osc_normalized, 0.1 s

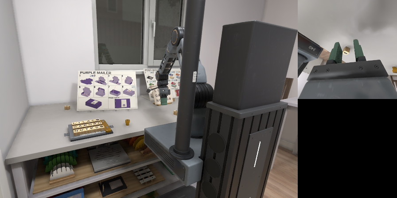R 435 -85 808, -24 1 -97, 86 -46 -22, 34. Base. Camera -454 525 1119, 85 -47 -26, -48 -88 3

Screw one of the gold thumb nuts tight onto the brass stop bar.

[0.047, -0.170, 0.003, 0.025, -0.032, 0.106, 0.29, 0.000, 0.000, 0.000]
